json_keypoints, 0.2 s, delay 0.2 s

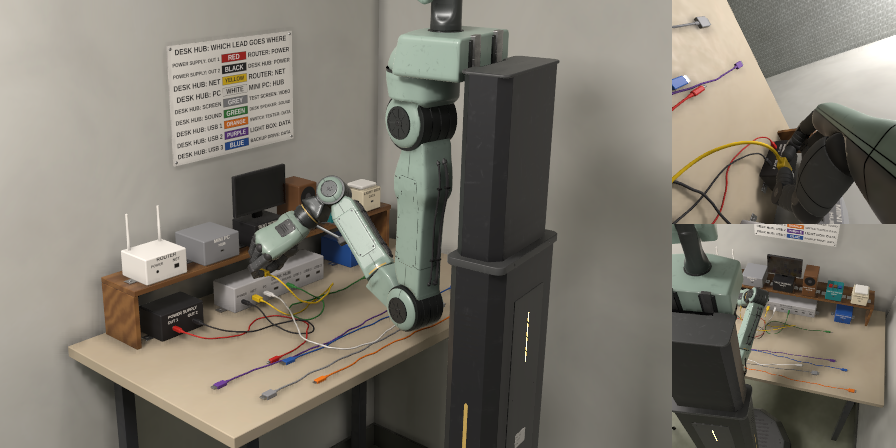R 490 30 938, 55 -5 -84, 17 98 5, 2, tips 20 41 128, 24 70 131, 8 54 75, -14 52 68. Base. Camera -889 1601 1760, 56 -76 -32, -80 -59 0
{"arm": {"points": [424.2, 36.5, 1038.6, 488.0, 19.7, 937.7, 491.6, 40.8, 938.8], "thumb": [20.3, 41.4, 128.3], "index": [24.3, 69.9, 131.1], "middle": [7.9, 54.1, 75.4], "ring": [-13.6, 52.0, 67.5]}, "base": [0.0, 0.0, 0.000]}

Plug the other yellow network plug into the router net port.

{"arm": {"points": [481.3, 107.1, 1061.5, 546.3, 93.9, 961.0, 549.3, 113.6, 962.3], "thumb": [27.3, 63.4, 115.3], "index": [29.1, 48.5, 116.6], "middle": [7.9, 54.2, 75.4], "ring": [-13.6, 52.1, 67.5]}}
